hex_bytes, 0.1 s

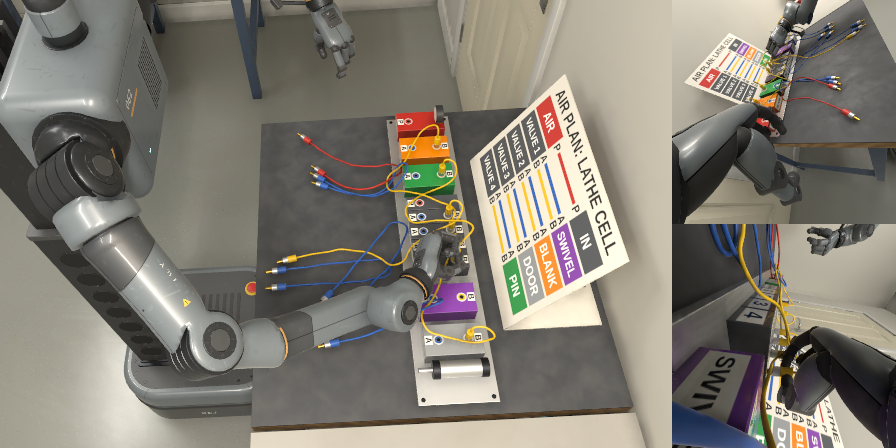R 202 1064 602, 87 42 26, -15 -26 95, 0, tips 15 38 106, 25 59 107, 6 44 64, -13 41 57. L -53 1012 1090, 1 100 1, -60 0 80, 39, tips 17 -8 116, 27 -84 117, 6 -44 75, -13 -40 66. Base. Camera 1137, -4 84 54, 100 5 0

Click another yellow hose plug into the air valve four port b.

800800800800800800FFF800800800800800800800800800800800800800800800800800800959800800800800800800800800800800800800800800800
